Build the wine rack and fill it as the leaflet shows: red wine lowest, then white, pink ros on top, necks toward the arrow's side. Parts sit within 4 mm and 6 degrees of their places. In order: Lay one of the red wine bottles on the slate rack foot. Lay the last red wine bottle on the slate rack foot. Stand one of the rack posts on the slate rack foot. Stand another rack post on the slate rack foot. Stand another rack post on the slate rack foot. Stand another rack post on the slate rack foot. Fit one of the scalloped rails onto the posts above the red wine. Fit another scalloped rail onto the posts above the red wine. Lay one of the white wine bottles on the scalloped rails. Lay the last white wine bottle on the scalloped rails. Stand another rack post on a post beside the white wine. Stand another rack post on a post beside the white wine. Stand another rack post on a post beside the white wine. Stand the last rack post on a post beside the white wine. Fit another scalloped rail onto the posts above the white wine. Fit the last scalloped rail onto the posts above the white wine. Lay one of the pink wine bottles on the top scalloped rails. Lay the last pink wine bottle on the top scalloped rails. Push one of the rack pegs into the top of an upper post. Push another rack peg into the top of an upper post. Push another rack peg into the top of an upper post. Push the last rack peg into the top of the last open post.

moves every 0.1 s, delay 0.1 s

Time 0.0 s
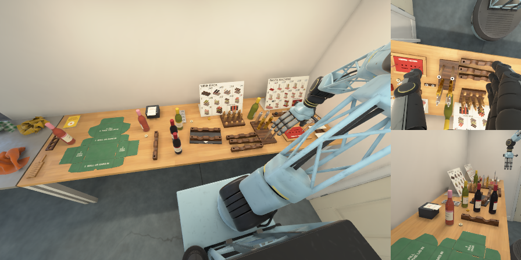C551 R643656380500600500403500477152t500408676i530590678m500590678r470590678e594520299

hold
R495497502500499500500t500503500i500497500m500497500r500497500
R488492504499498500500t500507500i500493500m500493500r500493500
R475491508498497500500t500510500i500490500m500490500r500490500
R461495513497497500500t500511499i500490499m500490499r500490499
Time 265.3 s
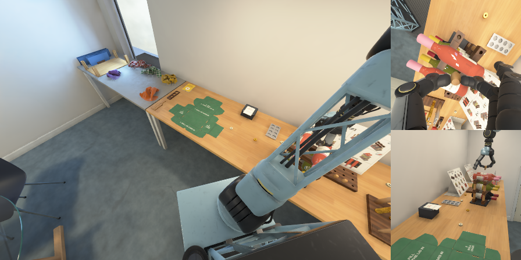C551 R658648353503600502526498597018t500478657i530595677m500519659r470595676e578512298

R462523516500493501500
R477530510500497501500
R490529505
R496522501
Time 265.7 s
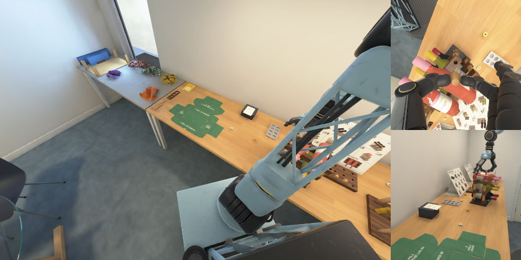C551 R642657359503600502515498599018t500478657i530595677m500519659r470595676e574512301

R499510500
R501503499
hold
R500500500
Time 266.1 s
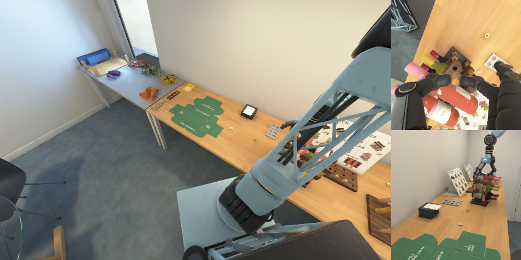C551 R641662360502600502516498599018t500478657i530595677m500519659r470595676e577513303

hold
hold
hold
R500500500
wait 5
R499508499
R499515499
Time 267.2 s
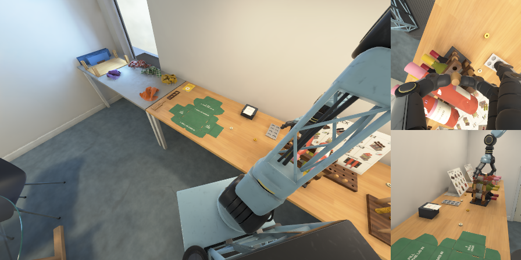C551 R641663360502600502516498599018t500478657i530595677m500519659r470595676e577514303

R499516499
R500512500
R499510499
R499509500
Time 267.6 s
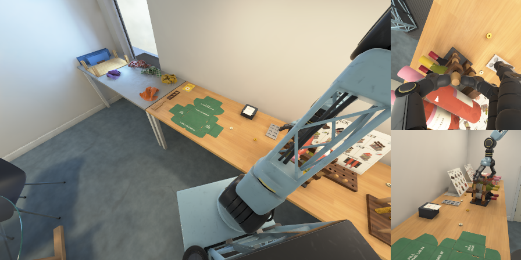C551 R641669360502600502516498599018t500478657i530595677m500519659r470595676e580515306

hold
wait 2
R500500500t500505498m500490496
R500499500t500500499m500499500
Rt500499500m500500501
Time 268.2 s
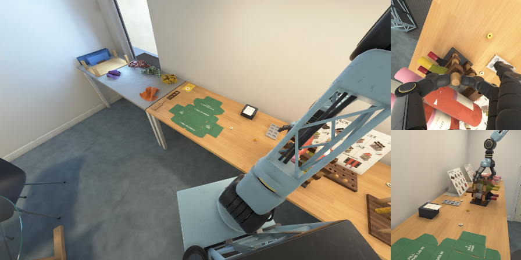C551 R641670360502600502516498599018t500478657i530595677m500519658r470595676e581516307

Rm500501500
Rt500499500
R500499500m500501499
R500492500t500498500m500502499
R500484500t500498499
R500481500t500498500i500502499r500502499
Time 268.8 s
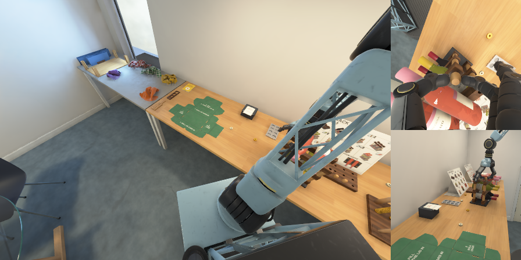C551 R641669359502600502516498599023t500475657i530595677m500522659r470595676e580515306

R500485500i500516491m500501501r500515492
R500492500t500499501i500519489m500501501r500517491
R500497500i500519488m500502501r500519488
Ri500516489m500501501r500515489
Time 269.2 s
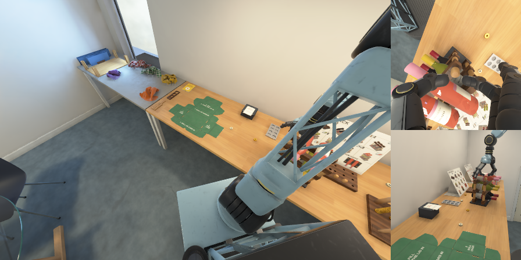C551 R641663360502600502515498599026t500474657i530606670m500523659r470606671e577513303

Ri500512491r500512490
Rt500502501i500508493m500499501r500509493
R500501500t500505500m500495500
Rt500505500i500502498
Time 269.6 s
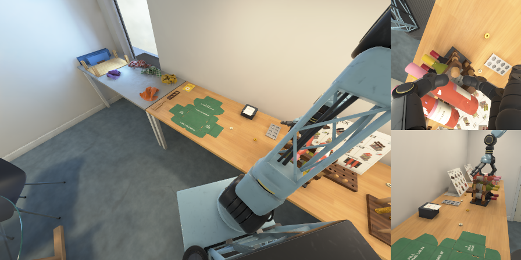C551 R641663360502600502516498599027t500473658i530623659m500524660r470622659e577513303

R500501500t500505500m500495500
R500501500m500495500
Rt500503500m500495500
R500502500t500503500m500495500
